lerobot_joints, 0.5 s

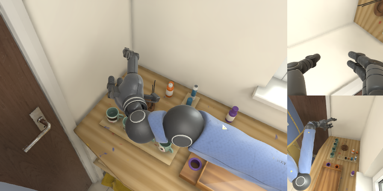R joints 68 23 -76 142 -38 -63 -52, 542 242 436, 57 78 -27, -49 6 -87, 83, tips 0 -56 177, 15 49 178, -15 49 178. Torso joints 788. Camera 187 -120 971, 48 36 -80, 62 -78 2
{"j1.pos": 68.3, "j2.pos": 22.8, "j3.pos": -75.6, "j4.pos": 141.7, "j5.pos": -37.6, "j6.pos": -63.5, "j7.pos": -51.5, "grip.pos": 54, "thumb_x.pos": 0.0, "thumb_y.pos": -56.4, "thumb_z.pos": 176.7, "index_x.pos": 15.2, "index_y.pos": 48.6, "index_z.pos": 178.0, "middle_x.pos": -15.2, "middle_y.pos": 48.6, "middle_z.pos": 178.0, "t1.pos": 787.7}

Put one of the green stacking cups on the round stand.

{"j1.pos": 60.8, "j2.pos": 25.7, "j3.pos": -75.1, "j4.pos": 141.1, "j5.pos": -34.0, "j6.pos": -59.0, "j7.pos": -7.5, "grip.pos": 43, "thumb_x.pos": 0.0, "thumb_y.pos": -41.9, "thumb_z.pos": 175.7, "index_x.pos": 15.2, "index_y.pos": 40.2, "index_z.pos": 177.6, "middle_x.pos": -15.2, "middle_y.pos": 40.2, "middle_z.pos": 177.6, "t1.pos": 788.2}
